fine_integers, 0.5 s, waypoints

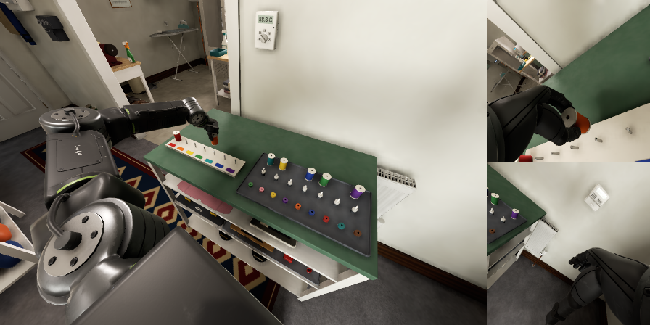R 375 -426 283, 0 0 -100, 100 0 0, 81, tips 13 -10 103, 18 89 104, 3 90 105, -11 90 102, -24 88 86. L 507 529 109, 0 -1 -100, -92 -40 0, 23, tips 12 -21 104, 20 -57 105, 5 -56 105, -8 -36 47, -18 -35 43. Base. Head 38 46. Camera 116 50 562, 55 43 -72, 61 -79 0
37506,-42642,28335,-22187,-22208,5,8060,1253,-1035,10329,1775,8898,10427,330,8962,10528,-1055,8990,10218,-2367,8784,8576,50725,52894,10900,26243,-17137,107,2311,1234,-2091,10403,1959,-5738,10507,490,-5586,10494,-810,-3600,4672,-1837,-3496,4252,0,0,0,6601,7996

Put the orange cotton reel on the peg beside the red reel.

37513,-42640,28339,-22196,-22211,1,8060,1252,-1034,10329,1776,8898,10428,330,8961,10529,-1056,8989,10218,-2368,8783,8577,46617,68001,10242,27546,-15094,77,825,1374,-3705,9922,1842,-4792,10235,481,-4838,10181,-816,-3614,4648,-1812,-3498,4253,-1,7,0,6575,7997
